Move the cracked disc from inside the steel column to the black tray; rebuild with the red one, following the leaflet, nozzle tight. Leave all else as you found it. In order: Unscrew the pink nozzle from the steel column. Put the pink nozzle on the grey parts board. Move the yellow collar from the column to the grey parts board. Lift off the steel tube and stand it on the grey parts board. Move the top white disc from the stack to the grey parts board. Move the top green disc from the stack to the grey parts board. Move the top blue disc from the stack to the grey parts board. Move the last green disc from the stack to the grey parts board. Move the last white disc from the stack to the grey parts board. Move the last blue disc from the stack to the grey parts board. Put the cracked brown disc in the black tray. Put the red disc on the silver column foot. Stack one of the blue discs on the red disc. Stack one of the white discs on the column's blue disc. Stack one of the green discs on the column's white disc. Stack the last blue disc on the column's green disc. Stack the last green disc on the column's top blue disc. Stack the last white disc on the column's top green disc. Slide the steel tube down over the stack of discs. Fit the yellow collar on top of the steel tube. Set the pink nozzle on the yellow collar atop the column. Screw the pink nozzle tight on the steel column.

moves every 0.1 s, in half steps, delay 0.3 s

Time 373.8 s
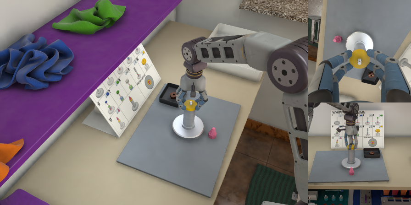C545 R533698453500600500400500508033t518476646i518524646m482525646r482475646e580597381

R500496500m500501500
R502478499500498500500t500495500i500505500m500505500r500495500
R506460498500492500500t500490500i500510500m500509500r500491500
R524454491500468500500t500488500i500512500m500511500r500489500
R543460483500440500500t500491500i500510500m500510500r500490500
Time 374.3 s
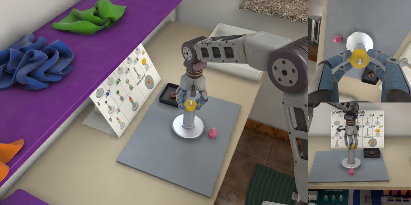C545 R533697453500600500400500508037t518473646i518527647m482527646r482473646e580597381

R557476474498424501500
R559496475498420501500
R561516473500418500500
R559530475500418500500
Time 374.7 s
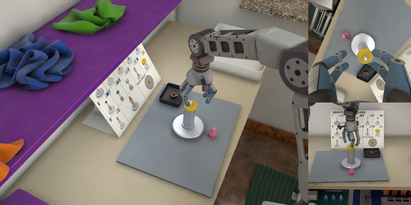C545 R539689450500600500403500478061t518461646i518539647m482539646r482462646e584593376

R553552477500426500500
R546572480500436500500
R531586485500456500500
R519586492500474500500
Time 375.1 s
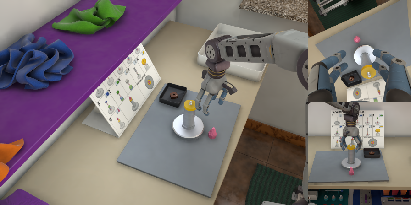C545 R552693445500600500432500427064t518460646i518540647m482540646r482460646e591589371

R509576495500488500500
R503558497
R500530500
R500510500
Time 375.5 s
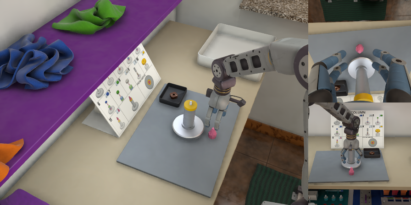C545 R558711442500600500455500411064t518460646i518540647m482540646r482460646e591591374

hold
hold
hold
R497520500t500503500i500497500m500496500r500504500
R496540501t500507500i500493500m500493500r500507500
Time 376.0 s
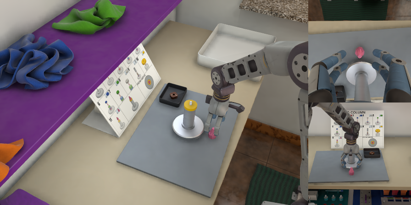C545 R558716442500600500456500410064t518460646i518540647m482540646r482460646e589593378

R496556501t500510500i500490500m500490500r500510500
R499558498t500511500i500489500m500489500r500511500
R499550498t500511500i500488500m500488500r500512500
R500532500t500511500i500488500m500488500r500512500
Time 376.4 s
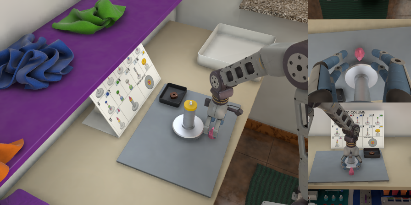C545 R558722442500600500456500410055t518465646i518536647m482536646r482464646e588594380

R500516500t500511500i500488500m500489500r500512500
Rt500511500i500488500m500489500r500511500
Rt500502500i500495499m500496499r500504499
Rt501506498i500489496m500490497r500510497
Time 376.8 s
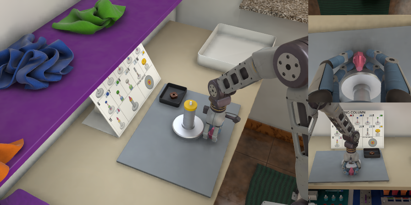C545 R557731442500600500456500410027t518479646i518522647m482522646r482478647e585598386

Rt501502500i500499499m500498500r500502500
Rt501500500i500499500r500501500
Rt500503499i500493498m500495498r500507497
R500496500t500508497i500486495m500488495r500513495
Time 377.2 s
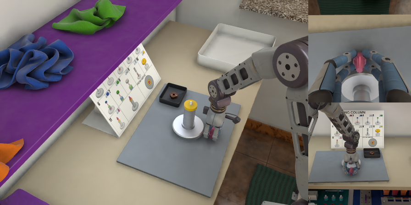C545 R557731442500600500456500410010t518487646i518513646m482513645r482486646e585598386

R500480500t499509496i500485494m500486494r500515494
R500462500m500488495
R500444500
R500432500t500507497
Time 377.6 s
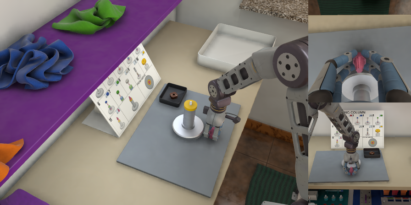C545 R557731442500600500456500410008t519488646i518511646m482512645r482487646e585598386

R498424501
R497422503
R495422504
R489420506500504500500
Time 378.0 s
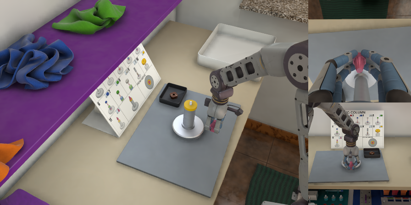C545 R557718442500600500456500410006t519489645i518511646m482511645r482488645e588594380

R482420510499506498500
R472422513499510498500
R455434521500516500500
R438450528500522500500
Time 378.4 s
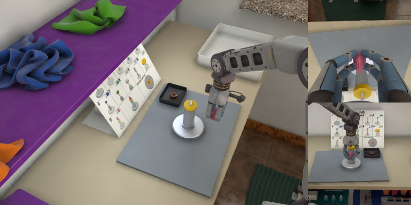C545 R556701443500600500454500411006t519489645i518511646m482511645r482488645e592590372

R423472535500526500500
R418492536500528500500
R436508529500524500500
R458516519500516500500
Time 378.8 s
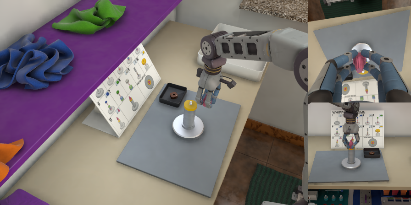C545 R545688448500600500443500418006t519489645i518511645m482511645r482488645e590590371

R481512508
hold
hold
hold
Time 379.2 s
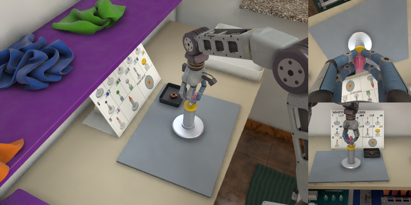C545 R533690453501600500431500427006t519489645i518511645m482511645r482488645e582595379

hold
R500502500
R500504500500498500500
R500508500500486500500
R500508500500474500500
R500508500500468500500
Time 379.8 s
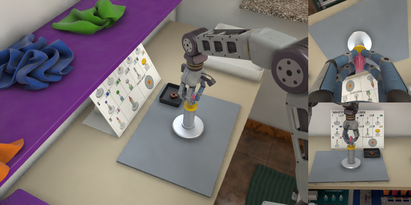C545 R533690453500600500431500427006t519489645i518511645m482511645r482488645e581595379

R500508500500468500500
R500510500500468500500
R500514500498470501500
R500508500501480502500
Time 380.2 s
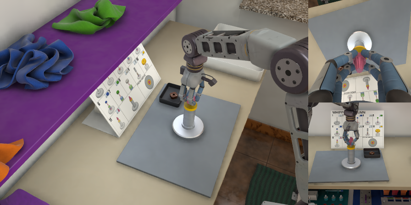C545 R533692453501600500444500417006t519489645i518511645m482511645r482488645e581596380

hold
R498500501500500500500i500486493m500490496
hold
hold
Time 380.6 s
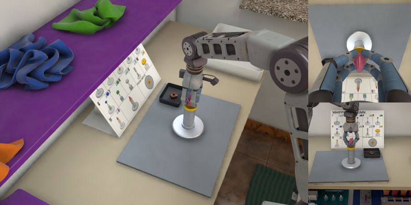C545 R533694453500600500461500408006t519489645i518511646m482511645r482488645e581596380

R500500503500546500500
R500500503500594500500
R500502503502616499500
R498502501502618499500
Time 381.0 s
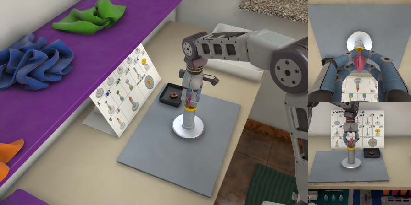C545 R533694453500600500461500408006t519489645i518511645m482511645r482488645e581596380

R498500501500620500500
R500502503500620500500
R500502503499618498500
R500502503499618498500
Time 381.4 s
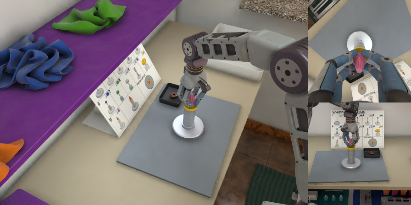C545 R533694453500600500409500458006t519489645i518511645m482512645r482488645e581596380

R500502503500620500500
R500502503502620499500
R500502500502618499500
R500502500500618500500
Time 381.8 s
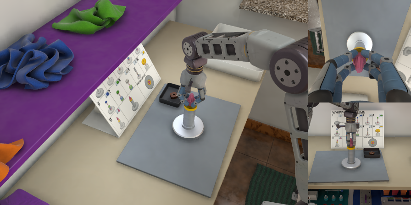C545 R533694453500600500409500541006t519488645i518511645m482511645r482488645e581596380

R500502500500618500500
R500502503500618500500
R498502501500618500500
R500502500500618500500
